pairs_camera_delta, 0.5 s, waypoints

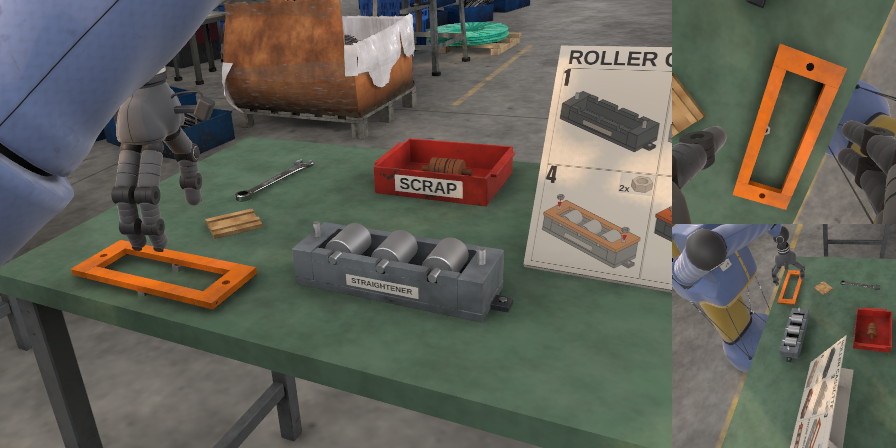R -223 -16 913, 9 90 42, -23 43 -88, 116, tips 0 -70 176, 15 68 178, -15 68 178. Base. Camera 1306, -8 -90 -42

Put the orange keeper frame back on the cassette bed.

position x=-28 y=+46 z=+28 rotation rx=+1.2 ry=+14.1 rz=+7.1 grip=+1 thumb thumb_x=+0 thumb_y=+0 thumb_z=+0 index index_x=+0 index_y=+0 index_z=+0 middle middle_x=+0 middle_y=+1 middle_z=+1 | base forward=+0 left=+0 turn_left=+0.0
